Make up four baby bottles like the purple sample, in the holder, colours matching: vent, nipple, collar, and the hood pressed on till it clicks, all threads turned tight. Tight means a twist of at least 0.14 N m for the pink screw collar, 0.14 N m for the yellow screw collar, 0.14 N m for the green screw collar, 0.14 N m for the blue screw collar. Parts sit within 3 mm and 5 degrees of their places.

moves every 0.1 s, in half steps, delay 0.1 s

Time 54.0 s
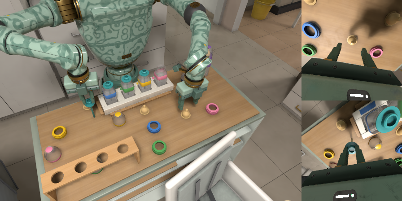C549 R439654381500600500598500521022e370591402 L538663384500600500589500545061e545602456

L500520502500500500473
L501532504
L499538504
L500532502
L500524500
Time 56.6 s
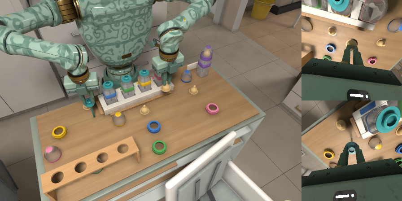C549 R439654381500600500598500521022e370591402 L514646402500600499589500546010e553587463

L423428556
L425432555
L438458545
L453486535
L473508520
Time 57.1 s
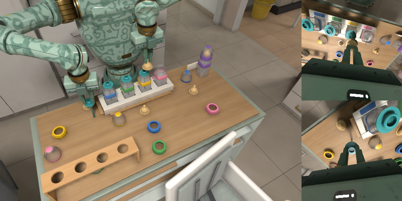C549 R439654381500600500598500521022e370591402 L496631416500600499589500546010e549572465

L489520508
L496516503
L500504500502500500500
hold
hold
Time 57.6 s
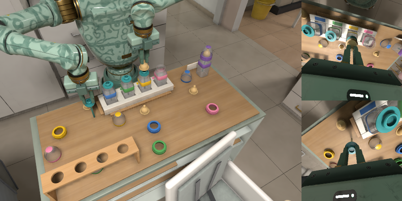C549 R439654381500600500598500521022e370591402 L493634417500600500589500546010e547573465

hold
L500510500
L500520500
L500526502
L500526502
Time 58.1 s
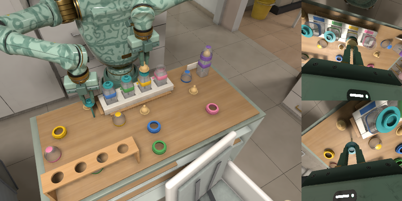C549 R439654381500600500598500521022e370591402 L493637417500600500589500546010e547574464

L500522500
L498516500498502500520
L498510502
L500502502500500500500
hold
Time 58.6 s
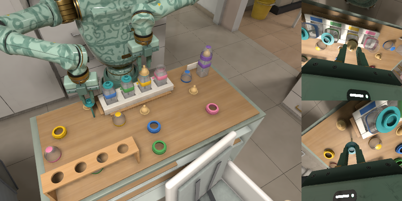C549 R439654381500600500598500521022e370591402 L493642417500600500589500545030e548577463

hold
hold
R500486502 L500482500
R500466502 L502466502500500500503
R498434502 L514452502498506498500
R500406502 L535454501493512497506
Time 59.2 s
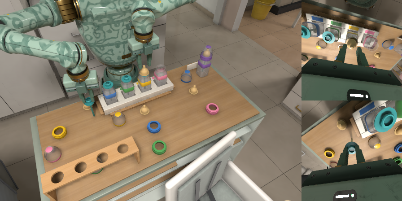C549 R439651381500600500598500521022e370589403 L494638417500600500589500545033e548575464

R500388500 L571490500487524496500
R503382504 L601530498481536493506
R516386510500498502500 L609550498479548495500
R531394520500496502500 L605550499479558497505
R558426538500494500500 L591544499482564499500
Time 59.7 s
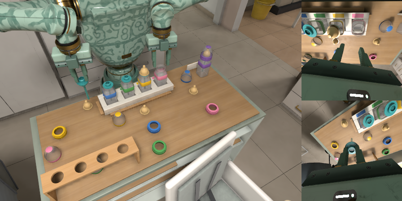C549 R440622382500600500598500521022e372576406 L514639417502599486598501519045e565581474

R583460557500492500500 L577538499486568498503
R596482563500490500500 L563532501488570500500
R600492564500490500500 L555528502490570501503
R601496566500490498500 L549526503492572501500
R599496567500488498500 L545524504492572503503
